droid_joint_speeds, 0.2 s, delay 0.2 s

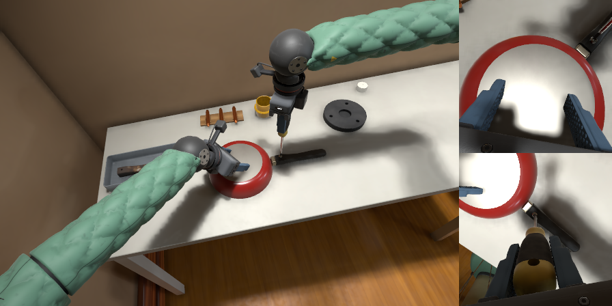R joints 90 29 -91 103 -91 89 -145, 749 -7 187, 0 0 -100, 62 -79 0, 33. L joints 86 49 -105 105 100 -36 -27, 789 125 62, 18 -60 -78, -96 -29 0, 69. Torso joints 728. Base. Camera 371 284 716, 56 -19 -81, -44 -89 -10

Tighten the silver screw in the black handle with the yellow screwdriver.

[0.02, 0.00, 0.01, 0.01, 0.02, 0.02, 0.00, 1.00, -0.01, 0.01, 0.05, 0.01, 0.05, 0.01, -0.02, 0.37, -0.001, 0.000, 0.000, 0.00]
